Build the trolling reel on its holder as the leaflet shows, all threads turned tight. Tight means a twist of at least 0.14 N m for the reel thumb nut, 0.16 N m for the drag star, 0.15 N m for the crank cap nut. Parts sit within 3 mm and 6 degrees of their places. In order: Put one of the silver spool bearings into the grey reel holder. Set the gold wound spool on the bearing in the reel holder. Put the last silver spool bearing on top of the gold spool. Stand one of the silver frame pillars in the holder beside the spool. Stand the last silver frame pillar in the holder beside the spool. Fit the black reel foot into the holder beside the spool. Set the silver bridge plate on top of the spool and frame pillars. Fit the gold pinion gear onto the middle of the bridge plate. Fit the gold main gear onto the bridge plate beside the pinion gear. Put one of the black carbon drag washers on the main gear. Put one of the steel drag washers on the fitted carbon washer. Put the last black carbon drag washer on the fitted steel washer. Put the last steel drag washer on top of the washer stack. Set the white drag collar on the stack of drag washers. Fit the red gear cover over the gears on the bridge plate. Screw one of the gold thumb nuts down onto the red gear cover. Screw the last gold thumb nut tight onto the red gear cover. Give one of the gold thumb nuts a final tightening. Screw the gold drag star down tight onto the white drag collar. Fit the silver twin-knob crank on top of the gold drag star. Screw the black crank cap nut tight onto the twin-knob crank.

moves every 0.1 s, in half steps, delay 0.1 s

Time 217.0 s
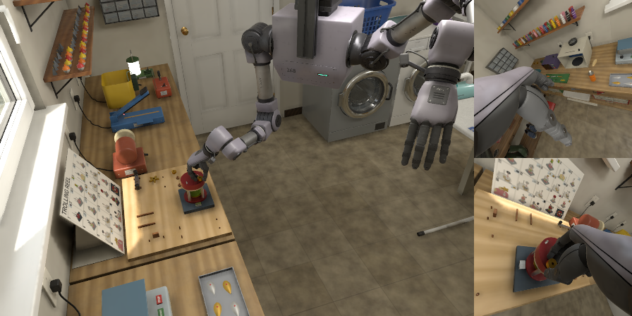C536 R443742554501600500401501517019t513528625i522562625m505562625r488542556l472539551e516712609 L585622421500600500548500588096t515512623i526395624m505394625r484394622l460398603e636567511

R502500500498384500500t501496499r500498506l501498505
R502500500498388498500t501499500i500503500r500498506l500498505
R500498500498384500500r500499505l500500504
R502500502498386500500m500501500r500500504l500500503
R504500502500384498500
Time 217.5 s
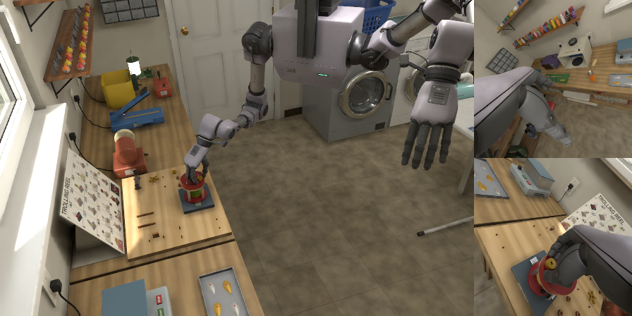C536 R443742554499600501438500422029t514524624i522569625m505568625r489540564l473537558e505711637 L585622421500600500548500588096t515512623i526395624m505394625r484394622l460398603e636567511

R502500502500384498500l500500501
R500498502500384496500
R500500502500388496500
R500498502500388496500
R500498502500386498500
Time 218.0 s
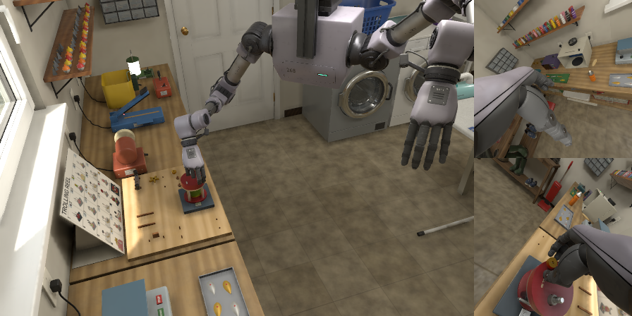C536 R443742555499600501539501408029t515524624i522569625m505569625r489540566l473537559e469697650 L585622421500600500548500588096t515512623i526395624m505394625r484394622l460398603e636567511

R498498500500386498500
R500498500500392496500
R500496498500432496500
hold
R500500502
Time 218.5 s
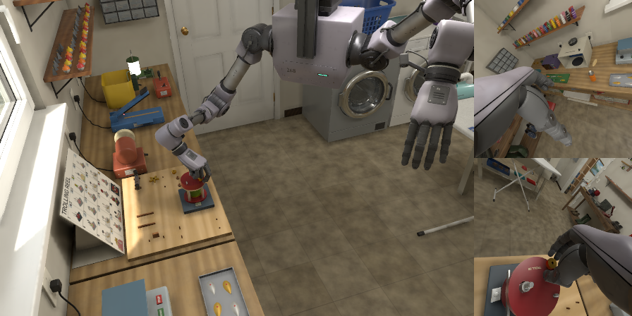C536 R443742555500600499594500466029t515524624i522569625m505569625r489540566l473537559e462699628 L585622421500600500548500588096t515512623i526395624m505394625r484394622l460398603e636567511

hold
Rt500501500i500499500m500499500
Rt500505500i500496500m500496500
R500500498500504500500
Rt500504500i500496500m500496500
R500500500500504500500t500504500i500496500m500496500
R500500500500506500500t500504500i500496500m500496500
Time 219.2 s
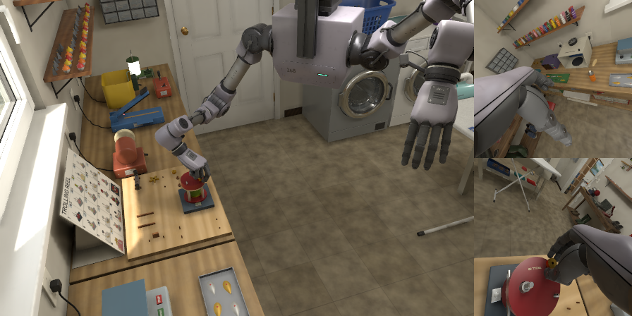C536 R443742555500600499594500465021t515529624i522565625m505565625r489540566l473537559e462699627 L585622421500600500548500588096t515512623i526395624m505394625r484394622l460398603e636567511

R500500500500506500500t500499500i500495500m500496500
R500500500500508500500t501503499i500499500m500499500
R500500500502518500500t502512496i500496498m500496498r500500498l500500499
R498500500502556502500t502520494i499492497m500493497r500500497l500500497
R500500500500594502500t502521493i499490497m500491496r500500497
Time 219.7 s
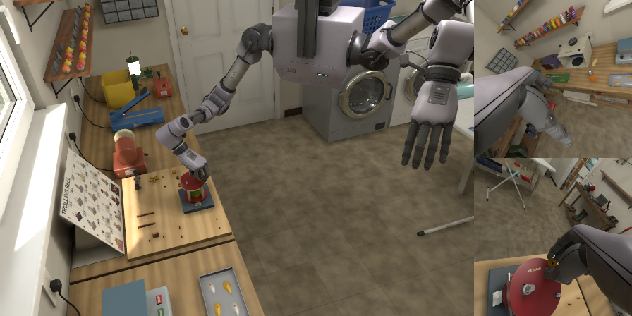C536 R443742555500600500590500457016t515531624i522562625m505562625r489540565l473537559e462699630 L585622421500600500548500588096t515512623i526395624m505394625r484394622l460398603e637567511

R500500500498610500500r500500497l500500498
R500500498498616500500i499489496r500500497l500500498
R500500498498616500500r500500497l500500498
R500500498498612502500r500501497l500500498
R498500498498614502500
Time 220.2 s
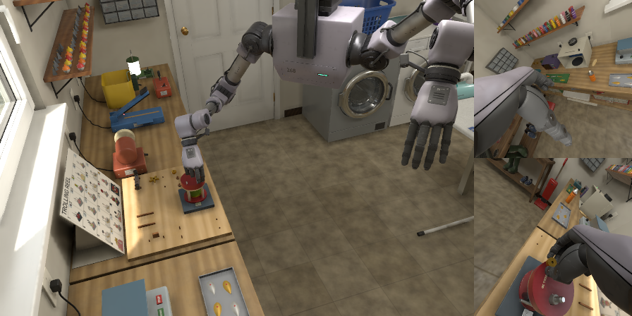C536 R443742555501600501513501401014t514533624i522561625m505561624r489540560l473537555e471698651 L585622421500600500548500588096t515512623i526395624m505394625r484394622l460398603e637567511

R498500498500614502500r500501498l500501498
R496500498502614502500
R496500498502614502500r500501498l500501498
R496500498502614502500
R496500500502616502500
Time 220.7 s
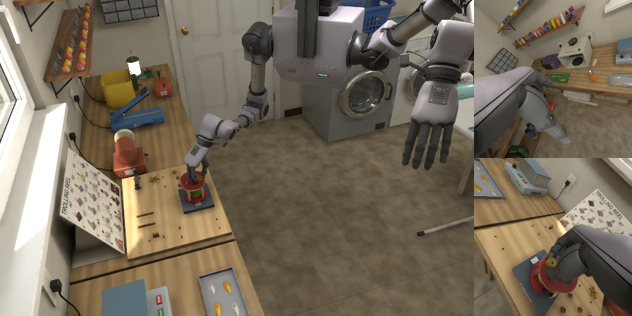C536 R443742554501600499419501441014t515532624i522561625m505560624r488542557l473538552e508712634 L585622421500600500548500588096t515512623i526395624m505394625r484394622l460398603e637567511

R496500500504616502500i499491497m500494497r500501499l500501499
R496500500504614502500
R498498502504614502500
R498498502504604500500
R498498502504566500500
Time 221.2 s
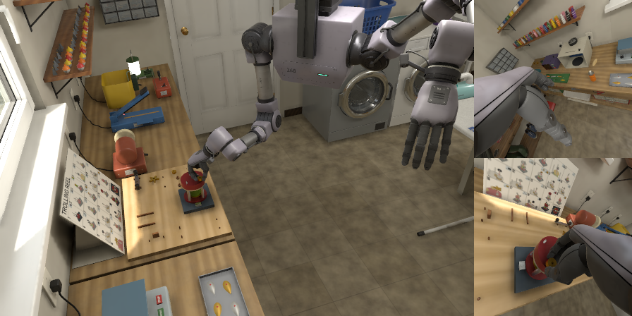C536 R443742554500600499410501544014t514531624i522560625m505560624r488543555l472540551e515712606 L585622421500600500548500588096t515512623i526395624m505394625r484394622l460398603e637567511

hold
R498498502502504500500
hold
Rt503516495i499493498m500495498l500501500
R498498502502496498500t501505498i500498499m500498499l500501500
R496500500502492498500t500499500i500501500m500501500l500499500
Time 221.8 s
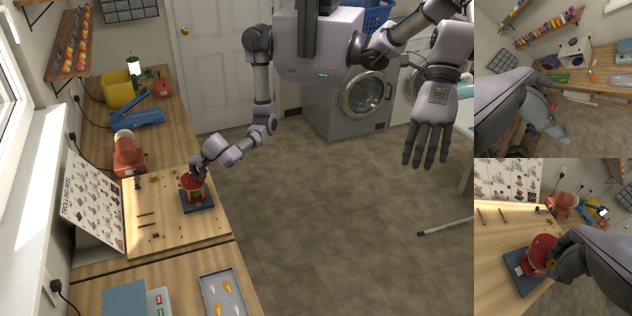C536 R443742554500600499427500568014t514532624i522560625m505560624r488543555l472540551e511711600 L585622421500600500548500588096t515512623i526395624m505394625r484394622l460398603e636567511

R498500500500482500500l500499500
R500500500500468500500i500501500m500501500
R502502500502436500500t500501500i500502500m500501500
R500500500500406500500t500498500i500503500m500503500
R502502502500388498500t500496499i501506500m500506500r500499503l500499502
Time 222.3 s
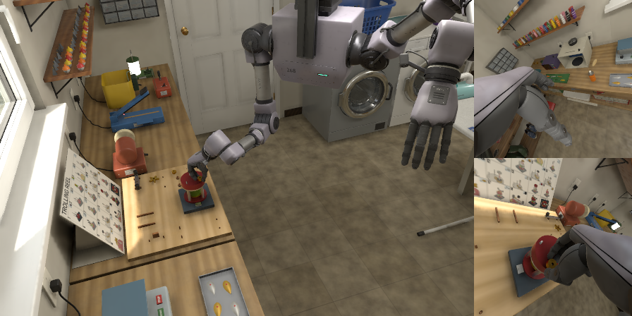C536 R442742554500600500411500545019t514528624i522562625m505562624r488543555l472539551e515712605 L585622421500600500548500588096t515512623i526395624m505394625r484394622l460398603e636567511

R502500502500384500500t501496500r500497506l500499504
R502500500498388500500t501498500m500504501r500498507l500500506
R502500500498388500500i500502501r500499506l500499505
R502498500498386500500r500500504l500499504
R502498502500384498500r500500503
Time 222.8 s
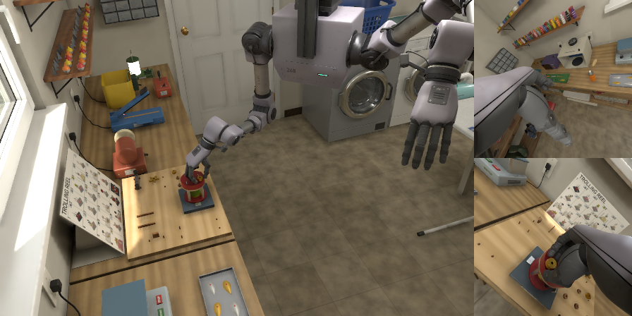C536 R443742554500600501416500446029t514525624i522568625m505568625r489541563l473538557e511712631 L585622421500600500548500588096t515512623i526395624m505394625r484394622l460398603e636567511

R502500502500384498500l500500502
R502500502498384498500l500500501
R502500502500388496500
R500500502500388496500
R498498502500386496500
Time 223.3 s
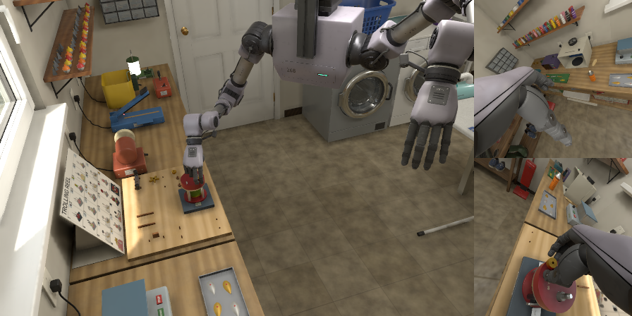C536 R443742555499600501508501400029t515525624i522569626m505568625r489541566l473538559e474699651 L585622421500600500548500588096t515512623i526395624m505394625r484394622l460398603e636567511

R498498504500386498500
R498498500500386498500
R500498500500392496500
R502496500502434496500
R502498500502474498500
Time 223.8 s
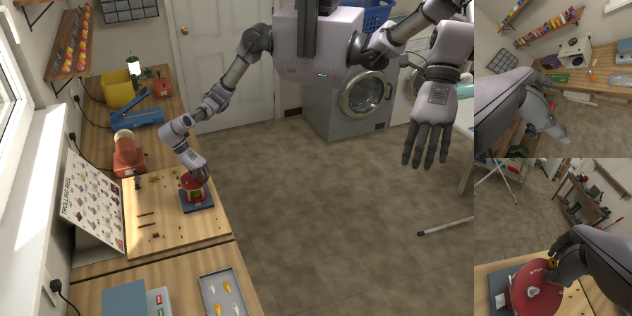C536 R443742555499600499590500457029t515525624i522569626m505569625r489541566l473538559e462699631 L585622421500600500548500588096t515512623i526395624m505394625r484394622l460398603e636567511

R500500502
hold
Rt500501500i500497500m500498500
R500500498500502500500t500504500i499494500m500495500
R500500498500504500500i499494500m500495500
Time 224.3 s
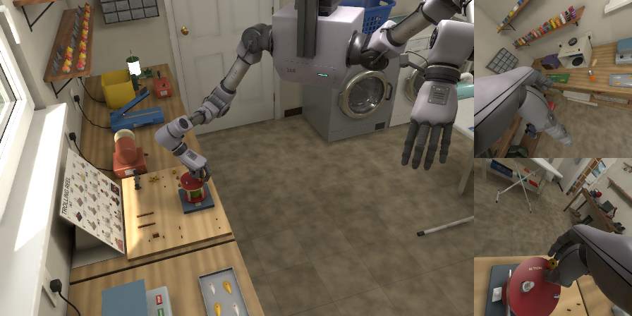C536 R443742555500600500594500467027t515525624i522567626m505567625r489541566l473538559e462699627 L585622421500600500548500588096t515512623i526395624m505394625r484394622l460398603e636567511

R500500498500504500500t500504500i499494499m500495500
R500500500500504500500t500503500i499493499m500495500
R500500500500506500500t500503500m500495500
R500500500500506500500t500499500i500499500m500499500
R498500500500508500500t501508498i500497499m500497498r500500499l500500499
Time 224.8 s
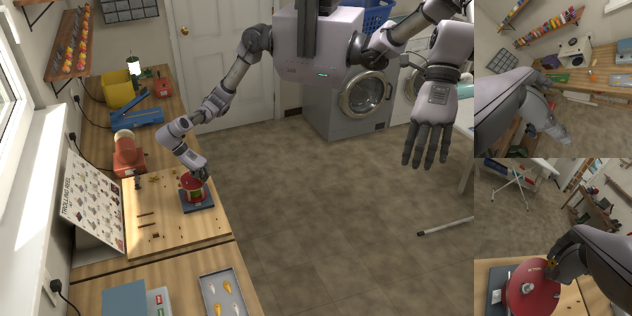C536 R443742555500600500593500463017t515529624i522560626m505561626r489541566l473538559e462699628 L585622421500600500548500588096t515512623i526395624m505394625r484394622l460398603e637567511

R498500500500518500500t502516495i499493497m500493496r500500497l500500497
R498500500500556500500t503521493i499490496m500490495
R500500500500594502500r500500497l500500497
R500500500500610502500t502519494i499489496m500490496r500500497
R500500500500614500500i499488496l500500498
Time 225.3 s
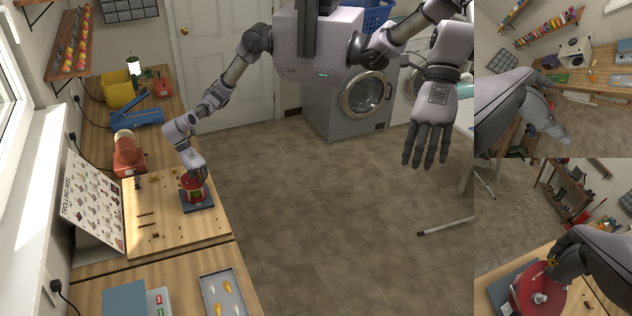C536 R443742555499600501563501422014t515532624i522561625m505560625r489541562l473538556e462697640 L585622421500600500548500588096t515512623i526395624m505394625r484394622l460398603e637567511

R498500500498616500500r500500497l500500498
R498500498498616502500
R498500498498616502500r500501497l500501498
R498500500500614502500
R498500500502616502500
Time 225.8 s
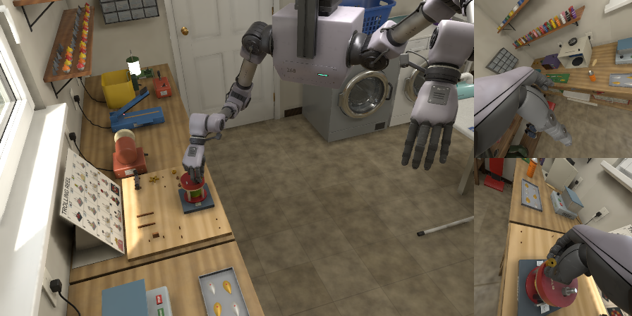C536 R443742554501600500461500408014t516531624i522560625m505560625r488541558l473538553e486705649 L585622421500600500548500588096t515512623i526395624m505394625r484394622l460398603e637567511

R498500500502614502500t501519493m500491496r500501499l500501499
R498500500502614502500
R498500502502612502500
R498500502502614502500r500501499l500501499
R498500502502614502500
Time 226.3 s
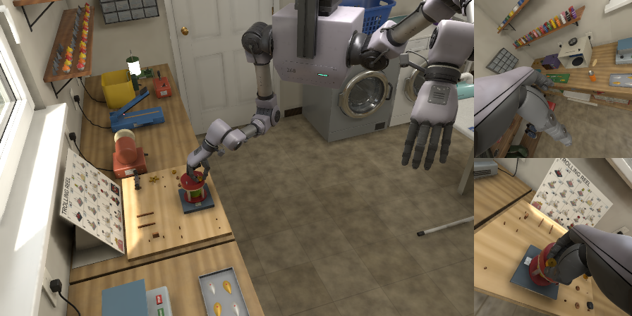C536 R443742554501600499400501492014t515531624i522560625m505560625r488542556l472539552e517713621 L585622421500600500548500588096t515512623i526395624m505394625r484394622l460398603e637567511

R498500502502612500500
R498498502502606500500
R498498502502566500500
R498498502502522500500
R498498502502504500500t501517495i499491497m500493497
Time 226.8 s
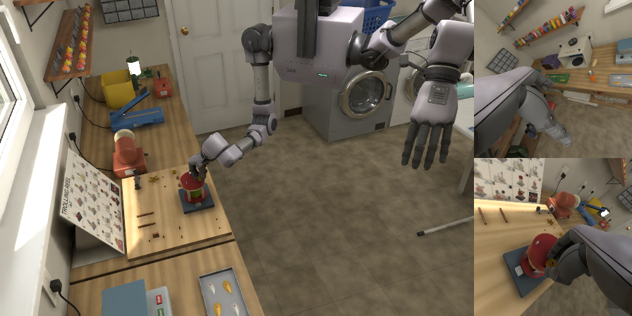C536 R443742554500600499427500568014t515531624i522560625m505559625r488543556l472540551e511711600 L585622421500600500548500588096t515512623i526395624m505394625r484394622l460398603e636567511

Rt501519494i499490497m500492497
R500498502500498500500t501515495i499492497m500494497
R500500502500494500500t500505499i500497499m500498499
R498500500500490500500t501500500i500501500m500501500
R498500500500482500500t500499500
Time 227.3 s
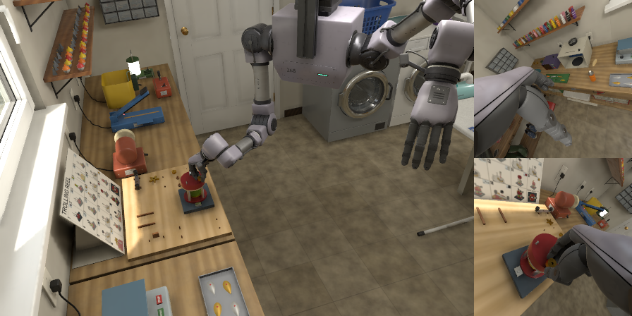C536 R443742554500600500426500567015t515530624i522560625m505560625r488543556l472540551e511711600 L585622421500600500548500588096t515512623i526395624m505394625r484394622l460398603e636567511

R500500500500468500500i500501500m500501500
R502500500500436500500t500500499i500501500m500501500
R502502500498404498500t500498500i500503500m500503500
R502502502498390500500t500494500i501507500m500508500r500499503l500499502
R502500500498386500500t500495500i501507500m500507500r500497506l500499504
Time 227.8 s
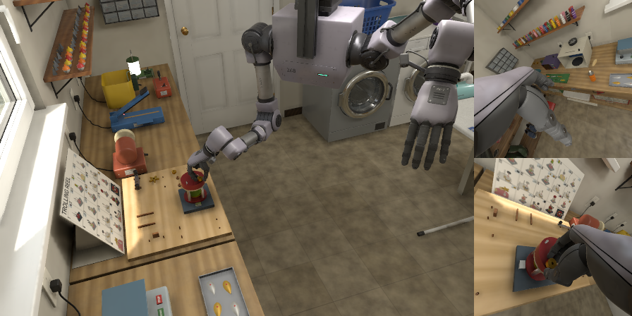C536 R443742554501600500401501516021t515527624i522563625m505563625r488543556l472540551e517712609 L585622421500600500548500588096t515512623i526395624m505394625r484394622l460398603e636567511

R502500500498384500500t500498500i501507500m500504500r500497507l500499504
R500500500498384500500t500501500r500499506l500499505
R502500502498388500500i500503500r500500504l500499504
R504500500498388498500l500499503
R504500502498384498500i500499500r500500502l500499502
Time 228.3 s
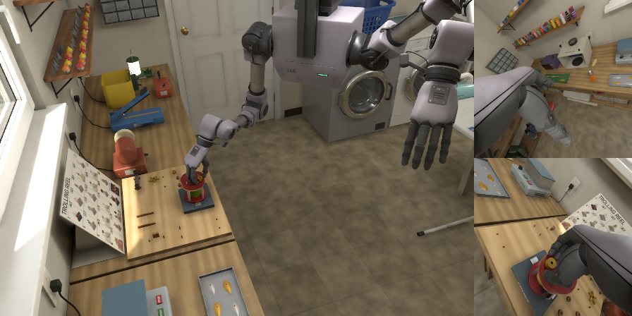C536 R443742554499600501438500421030t515525624i523571625m505569625r489540565l473538558e505711637 L585622421500600500548500588096t515512623i526395624m505394625r484394622l460398603e636567511

R502500502500386498500
R500500502500384498500t500502500m500499500
R500500502500388496500t501513497i500495499m500494498r500500498l500500499
R500498502500388496500t502523493i499489497m500490496r500500497l500500497
R500498502500384496500t502520494m500491497r500500497
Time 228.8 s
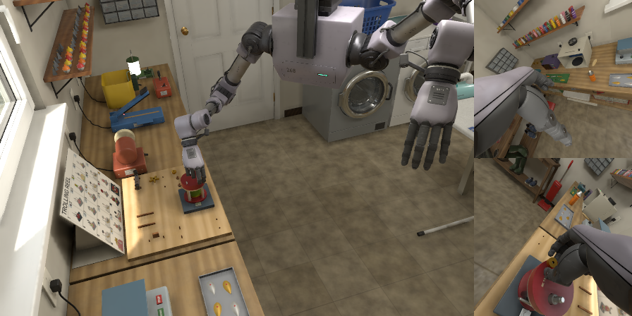C536 R443743555498600501538502408019t516532623i522567624m505565624r489540565l473537559e469697650 L585622421500600500548500588096t515512623i526395624m505394625r484394622l460398603e636567511

R500496500498384496500t499490502i500504501m500506502r500500502l500500502
R502496498500392496500t498487503i501506502m500507502l500500503
R504496500500434496500t498486503i501506502m500507502
R502498498500474498500t499495501i500502501m500502501
Rt500501500m500499500
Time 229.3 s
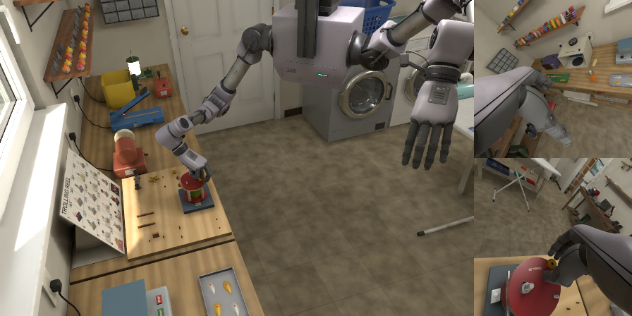C536 R443742555500600499594500466034t514522625i523570626m505571626r489540566l473537560e462699628 L585622421500600500548500588096t515512623i526395624m505394625r484394622l460398603e636567511

R500500500502500500500t501503499
Rt501503499
Rt501504500i500497500m500498500
R500500498500502500500t500505500i499493500m500494500
R500500496500504500500
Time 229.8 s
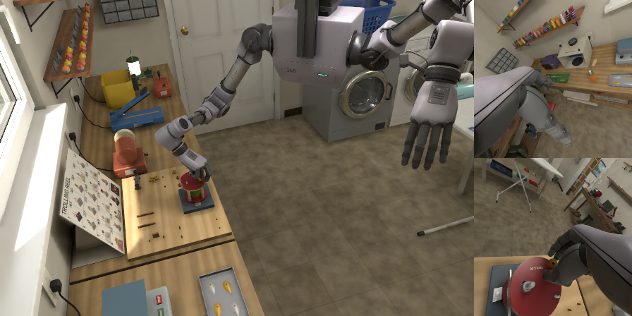C536 R443742555500600500594500467027t515526624i522568626m505568626r489540566l473537560e463700627 L585622421500600500548500588096t515512623i526395624m505394625r484394622l460398603e636567511

R500500498500504500500t500505500i499493500m500494500
R500500500500504500500t500504500i499493500m500494500
R500500500500504500500t500499500i499493500m500494500
R500500500500506500500t500504499i500496499m500498499
R500500500500510500500t501514496i499493497m500495497r500500498l500500498
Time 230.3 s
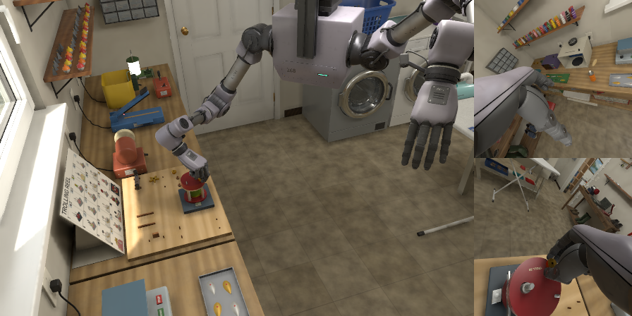C536 R443742555500600500593500463017t515528625i522560627m505561626r489540566l473537560e463699627 L585622421500600500548500588096t515512623i526395624m505394625r484394622l460398603e637567511

R498500500500520500500t502522493i499490496m500492496r500500497
R498500500500556500500t503523492i499489495m500491495r500500497l500500497
R498500500500594502500t503523492i499488495m500490495r500500497
R498500500500610502500r500500497l500500498
R500500498498614500500t502521493i499487496r500500497l500500498
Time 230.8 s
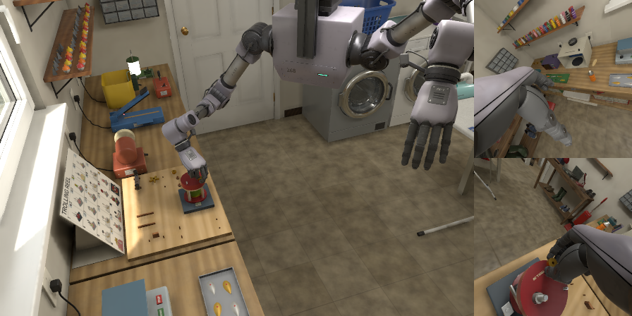C536 R443742555500600501562501422014t515532624i522560626m505561625r489540562l473537556e462697640 L585622421500600500548500588096t515512623i526395624m505394625r484394622l460398603e637567511

R498500498498614500500m500489496r500500497l500500498
R498500498498614502500
R498500498500616502500i499486495r500501497l500501498
R496500500500614502500
R496500500500614502500
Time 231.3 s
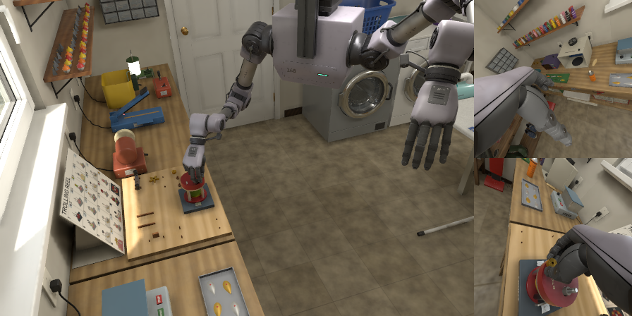C536 R443742554501600500460500408014t515531624i522560626m505561625r488541557l473538553e486705649 L585622421500600500548500588096t515512623i526395624m505394625r484394622l460398603e637567511

R496500500502614502500t503522492r500501499l500501498
R496500502504616502500
R496500502504614502500
R498500504504614502500
R498500504504612502500t502522492r500501500l500501499
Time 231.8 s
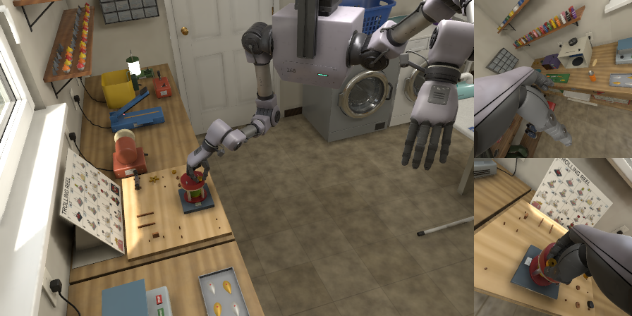C536 R443742554501600499400501492014t515531624i522559626m505560626r488542556l472539551e517713621 L585622421500600500548500588096t515512623i526395624m505394625r484394622l460398603e637567511

R498500504504614502500
R498500504502604502500
R498500504502568500500
R500498504502524500500
hold
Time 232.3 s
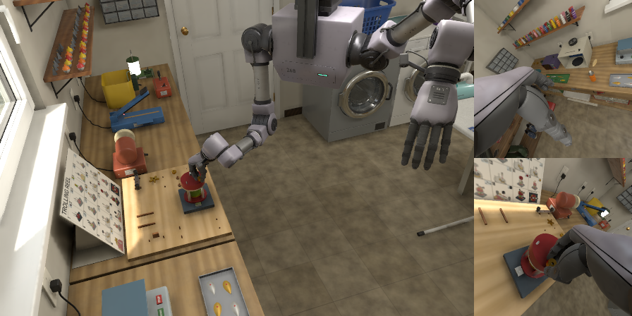C536 R442742554500600500427500568014t515531624i522559626m505560626r488543556l472540550e511711600 L585622421500600500548500588096t515512623i526395624m505394625r484394622l460398603e636567511

hold
R500500504500494498500t501517495i499490497m500492497
R498500502500490498500t500506499i500497499m500497499
R500500502500482500500t500499500i500501500m500501500
R500500502500468500500
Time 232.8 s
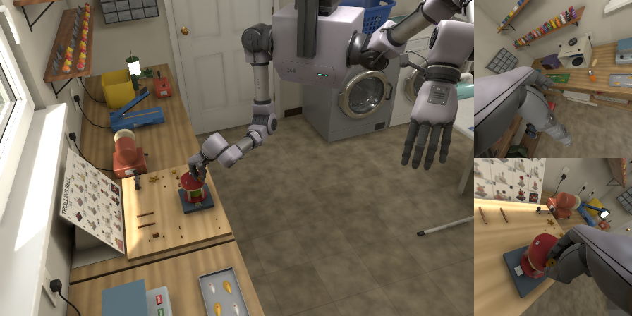C536 R442742554500600500424500565015t515530625i522560626m505560626r488543556l472540550e511711600 L585622421500600500548500588096t515512623i526395624m505394625r484394622l460398603e636567511

R500500500500436500500i500501500m500501500
R500502500500404500500t500500499i500501500m500501500
R502502502500388500500t500498500i500503500m500504500
R502502500498384500500t499494499i501508499m500507499r500499503l500499503
R502502500498384500500t499494500i501510499r500499505l500499504
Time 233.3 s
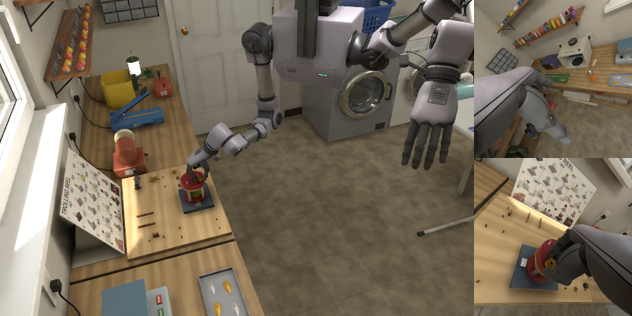C536 R443742555500600501400500496021t516527624i522563626m505564626r488543556l472540550e518713614 L585622421500600500548500588096t515512623i526395624m505394625r484394622l460398603e636567511

R502500500498384500500t500497500i501509499r500499505l500499505
R502500500498386498500t500501500r500499505l500499505
R502500500498386498500r500499504l500499504
R502498502498384498500i500499501r500498504l500499503
R504498502498384498500t500504499i500501500m500499500
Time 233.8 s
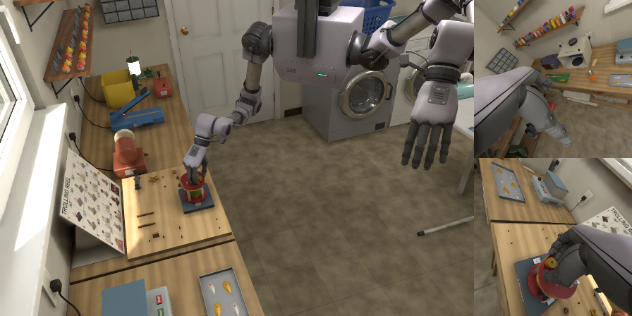C536 R443742555499600501456501410031t516525624i523573625m505568625r489541564l473538558e497709642 L585622421500600500548500588096t515512623i526395624m505394625r484394622l460398603e637567511

R502500502498384498500t501519495i499492499m500492497r500500499l500500499
R500500502498386496500t503533488i499485496m500485494r500500497l500500497
R500498500500388496500t503532486i499483496m500485494
R500496498498388498500t501521491i499492498m500488496r500500497l500500498
R502496498498386496500t500513496i500497500m500491498r500500497l500500498
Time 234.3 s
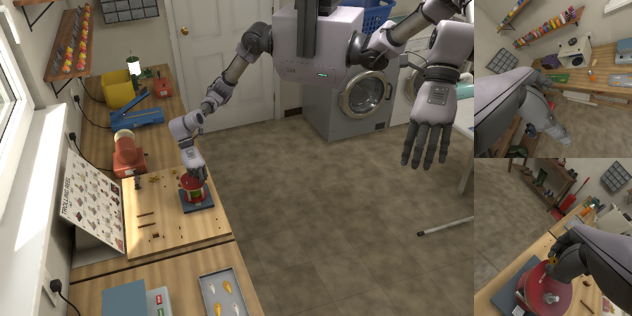C536 R443743556499600501558502418012t517536622i522563623m505564623r489540563l473538556e465696647 L584622421500600500548500588096t515512623i526395624m505394625r484394622l460398603e636567511

R502496498500394496500t499505499i500502501m500495500r500500497l500500498
R503496496500430496500t498497501i501506501m500499500r500500497l500501498
R506498497500472498500t498493501i501508501m500502500r500501497l500501498
Rr500502499l500501500
R502498498m500502501r500501503l500500502
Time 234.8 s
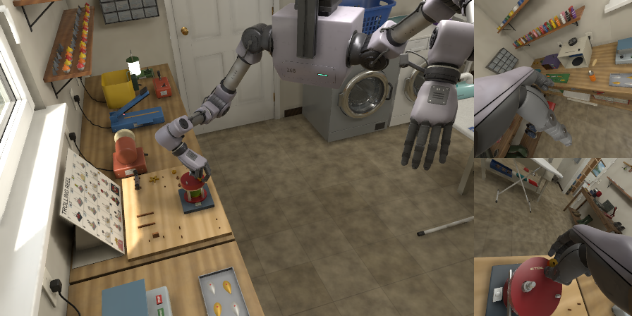C536 R443742556500600500594500467023t515530624i523570625m505565624r488541558l473539553e463700627 L585622421500600500548500588096t515512623i526395624m505394625r484394622l460398603e636567511

Rt500495501i500498501m500503501r500499506l500499505
Rt500496501r500499506l500499505
R500500498500502500500t500503500i500498500m500497500r500499505l500499504
R500500498500504500500t500506500i500496500m500495500
R500500498500504500500t500506500i499494500m500495500
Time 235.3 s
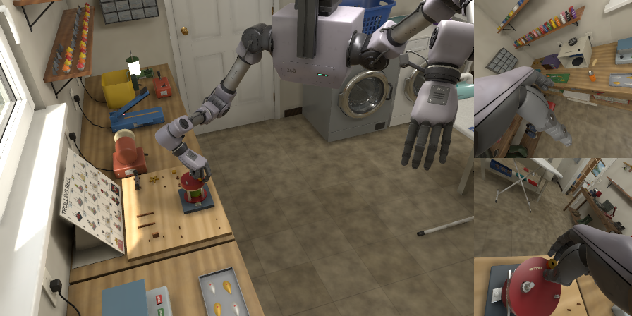C536 R443742555500600500594500466025t515527624i522569626m505566625r489540566l473537559e463700627 L585622421500600500548500588096t515512623i526395624m505394625r484394622l460398603e637567511

R500500500500504500500t500499500m500495500
R500500500500504500500t500499500i499493500m500495500
R500500500500504500500i499494500m500497500
R500500500500506500500i499493500m500500499
R498502500500510500500t500505499i500497499m500497499
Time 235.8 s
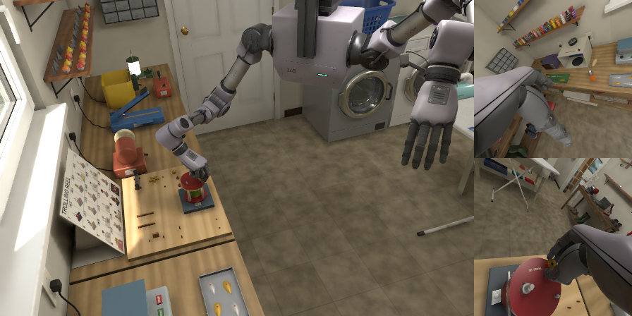C536 R443742555500600500593500463018t515528625i522560626m505561626r489540566l473537560e463699628 L585622421500600500548500588096t515512623i526395624m505394625r484394622l460398603e637567511

R498502500500536500500t501514496i500494497m500493497r500500498l500501498
R498500500500578502500t502521494i499490496m500489496r500500497l500500497
R498500500500606502500t502522492i499488495m500489495r500500497
R498500500500614500500t502520493m500488495r500500497l500500498
R498500500498614500500r500500497l500500498
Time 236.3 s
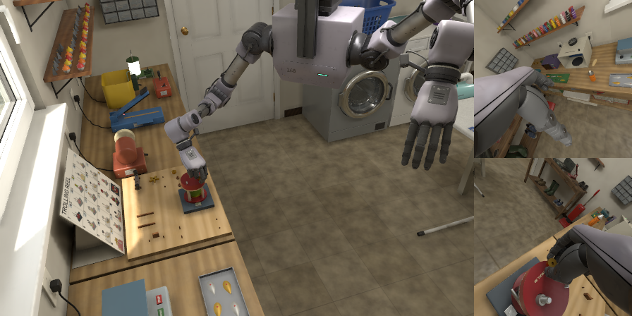C536 R443742555500600501553501415014t515531624i522560626m505560625r489540563l473537557e463696643 L585622421500600500548500588096t515512623i526395624m505394625r484394622l460398603e637567511

R498500500498614502500r500500497l500500498
R498500500498616502500r500500497l500500498
R498500500500614502500
R498500500500618502500r500501497l500501498
R496500502502614502500
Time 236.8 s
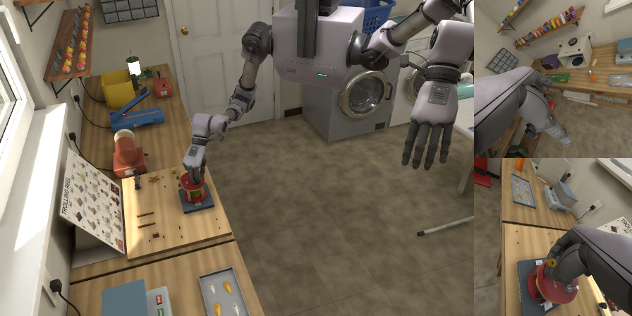C536 R443742554501600500451500413014t514531624i522560625m505560625r489540559l473538554e490707647 L585622421500600500548500588096t515512623i526395624m505394625r484394622l460398603e637567511

R498500502502614502500
R498500502502614502500t503520493m500489495r500501499l500501499
R498500502502616502500
R498500504504614500500
R498500504502612500500r500501499l500501499
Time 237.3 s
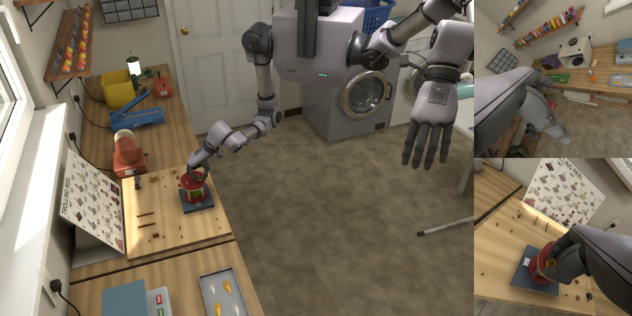C536 R443742554501600499400501503014t515531624i522560625m505559625r488542556l472539552e518713618 L585622421500600500548500588096t515512623i526395624m505394625r484394622l460398603e636567511

R500500504502614500500
R500498502502590500500
R500498502504544500500
R500498502502512500500
hold
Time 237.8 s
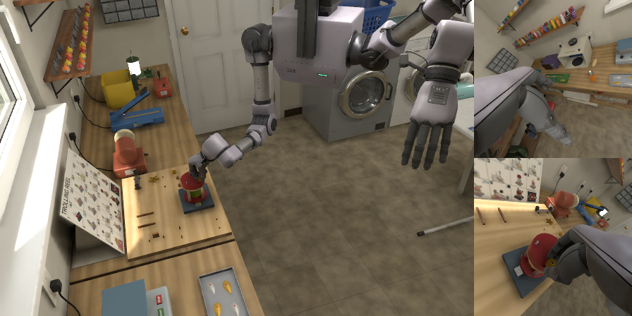C536 R443742554500600500427500569014t515531624i522560625m505559625r488543555l472540551e511711600 L585622421500600500548500588096t515512623i526395624m505394625r484394622l460398603e636567511

hold
R500498502500494500500t501510497i499494498m500495498
R500498500500488500500t499500500i500499500m500499500
R500500500500482500500t500499500i500501500m500501500
R500500500500468500500
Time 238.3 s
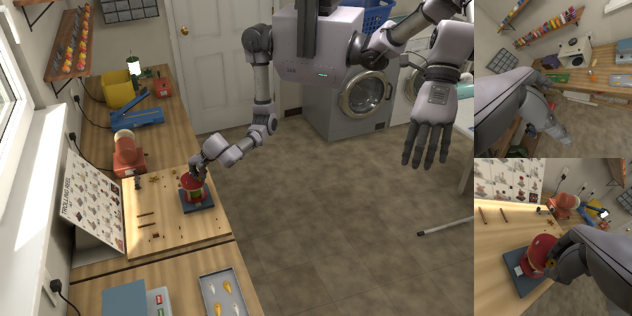C536 R443742555500600500424500565016t515529624i522561626m505560626r488543555l472540551e512711600 L585622421500600500548500588096t515512623i526395624m505394625r484394622l460398603e636567511

R500500500500436498500i500501500m500501500
R502500500498404498500t500499500i500501500m500501500
R502500500498388500500t500496500i500505500m500505500r500500501
R502500500498384500500t499494500i501508499m500510499r500498505l500499504
R502500500498386500500t499496500i501508499m500508499r500497506
